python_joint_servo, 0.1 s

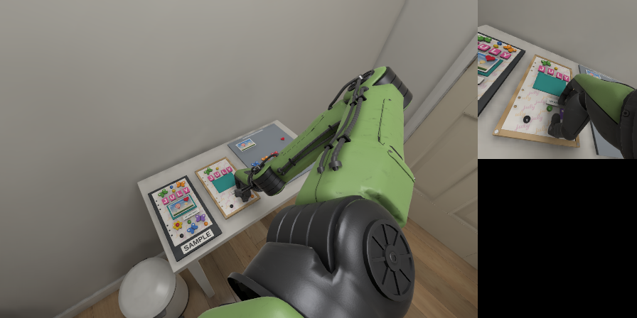R joints -57 95 129 -51 126, 340 -369 7, 6 13 -99, 85 -52 -2, 12, tips 17 28 107, 17 66 108, 6 43 74, -10 40 66. Torso joints 680. Base. Head -51 48. Camera 99 -62 625, 42 -52 -75, -78 -63 0
arm.servo_j([-0.986, 1.666, 2.254, -0.896, 2.203])
arm.gripper.move(0.012)
arm.move_thumb(0.017, 0.028, 0.107)
arm.move_index(0.017, 0.066, 0.108)
arm.move_middle(0.006, 0.043, 0.074)
arm.move_ring(-0.010, 0.040, 0.066)
torso.move(0.680)
base.move(0.000, 0.000, 0.000)
head.move(-0.893, 0.841)

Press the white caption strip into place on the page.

arm.servo_j([-0.960, 1.645, 2.228, -0.844, 2.099])
arm.gripper.move(0.009)
arm.move_thumb(0.017, 0.029, 0.106)
arm.move_index(0.017, 0.064, 0.107)
head.move(-0.891, 0.841)
